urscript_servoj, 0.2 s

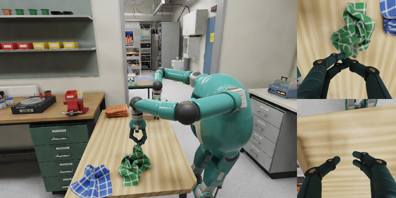R joints 87 68 -76 129 87 -82 -5, 355 -176 139, 4 0 -100, 8 100 0, 30, tips 0 -24 145, 12 23 147, -12 23 147. L joints 91 51 -78 89 -87 83 48, 506 148 134, 0 0 -100, 99 -16 0, 0, tips 0 2 141, 12 -9 145, -12 -1 143. Torso joints 479. Base. Camera 535 974 668, -10 -94 -32, -99 11 -2
servoj([1.5106, 1.1852, -1.3219, 2.2570, 1.5265, -1.4239, -0.0854]) # right
rq_move(195) # right
set_thumb([0.000, -0.024, 0.145]) # right
set_index([0.012, 0.023, 0.147]) # right
set_middle([-0.012, 0.023, 0.147]) # right
servoj([1.5861, 0.8887, -1.3592, 1.5575, -1.5212, 1.4524, 0.8396]) # left
rq_move(255) # left
set_thumb([0.000, 0.002, 0.141]) # left
set_index([0.012, -0.009, 0.145]) # left
set_middle([-0.012, -0.001, 0.143]) # left
set_torso([0.479])
set_base([0.000, 0.000, 0.0000])

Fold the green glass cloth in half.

servoj([1.4916, 1.2058, -1.2994, 2.2106, 1.5906, -1.3914, -0.1185]) # right
rq_move(192) # right
set_index([0.012, 0.024, 0.147]) # right
servoj([1.6116, 0.8986, -1.3449, 1.5593, -1.4983, 1.4828, 0.8385]) # left
set_thumb([0.000, -0.017, 0.128]) # left
set_index([0.012, 0.014, 0.133]) # left
set_middle([-0.012, 0.013, 0.135]) # left
